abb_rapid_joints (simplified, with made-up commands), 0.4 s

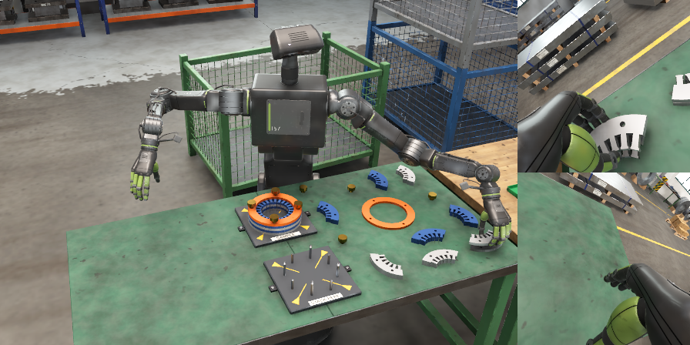R joints 112 114 -109 124 70 -62 24, 333 -481 170, 0 0 -100, 99 -17 0, 96, tips 15 -12 123, 21 106 124, 4 106 125, -13 107 122, -28 104 102. L joints 6 53 35 59 57 -67 -26, 383 707 45, 5 -8 -100, -93 -36 -1, 42, tips 16 -18 124, 21 -75 126, 4 -75 126, -13 -72 122, -28 -72 109. Torso joints 445. Base. Camera 1873 45 1217, -84 -7 -53, -8 100 -1
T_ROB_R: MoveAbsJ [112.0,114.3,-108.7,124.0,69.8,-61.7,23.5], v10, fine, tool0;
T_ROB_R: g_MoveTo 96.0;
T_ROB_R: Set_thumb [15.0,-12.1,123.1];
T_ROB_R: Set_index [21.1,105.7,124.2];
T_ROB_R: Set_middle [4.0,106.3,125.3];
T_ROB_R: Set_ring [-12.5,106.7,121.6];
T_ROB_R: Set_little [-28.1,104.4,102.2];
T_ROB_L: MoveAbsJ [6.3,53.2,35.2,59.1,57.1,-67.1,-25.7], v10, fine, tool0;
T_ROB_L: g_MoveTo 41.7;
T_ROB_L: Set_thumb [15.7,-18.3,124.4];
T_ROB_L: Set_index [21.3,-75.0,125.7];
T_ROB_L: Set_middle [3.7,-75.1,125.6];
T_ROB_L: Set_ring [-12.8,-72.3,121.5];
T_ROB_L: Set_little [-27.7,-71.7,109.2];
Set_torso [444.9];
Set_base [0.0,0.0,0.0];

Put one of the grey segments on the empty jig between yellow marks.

T_ROB_L: MoveAbsJ [3.9,48.3,31.3,79.5,49.6,-71.6,-7.4], v300, fine, tool0;
T_ROB_L: g_MoveTo 27.2;
T_ROB_L: Set_thumb [16.2,-41.4,119.3];
T_ROB_L: Set_index [21.0,-61.5,123.3];
T_ROB_L: Set_middle [4.0,-67.7,124.0];
T_ROB_L: Set_ring [-12.4,-69.6,120.9];
T_ROB_L: Set_little [-27.6,-71.2,109.2];
